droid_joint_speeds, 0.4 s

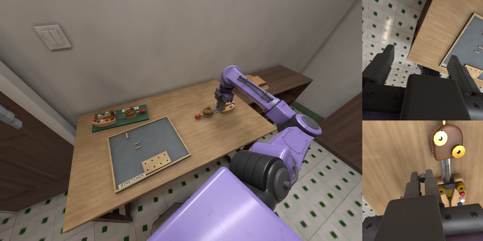R joints 137 104 53 101 -53 -126 -30, 380 -564 100, 0 1 -100, 96 -28 0, 12. L joints 142 9 18 57 16 -107 43, 600 240 317, 0 0 -100, 0 -100 0, 94. Torso joints 640. Base. Head -39 49. Camera 111 -49 594, 51 -41 -75, -63 -78 0

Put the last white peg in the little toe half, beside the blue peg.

[0.04, -0.16, -0.19, -0.68, -0.18, 0.35, -0.73, 1.00, 0.00, 0.00, 0.00, 0.00, 0.00, 0.00, 0.00, 0.00, 0.000, 0.000, 0.000, 0.000, 0.00, 0.00]
